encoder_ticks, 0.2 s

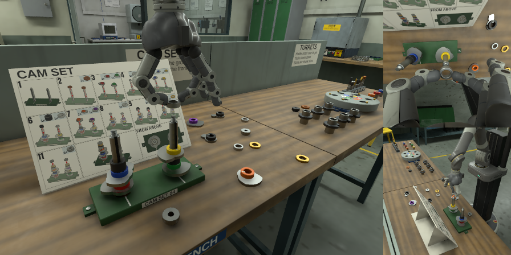R joints -15 24 14 93 -29 77 114, 561 233 213, -2 -3 -100, -25 -97 4, 24, tips 0 -26 158, 30 99 175, 0 21 160, -30 95 177. Torso joints 769. Camera 206 516 362, 65 -63 -43, -68 -73 3
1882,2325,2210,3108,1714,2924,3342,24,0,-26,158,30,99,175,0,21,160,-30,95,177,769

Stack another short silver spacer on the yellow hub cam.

1894,2339,2224,3125,1713,2888,3365,9,0,-22,156,30,99,175,0,13,157,-30,94,177,769
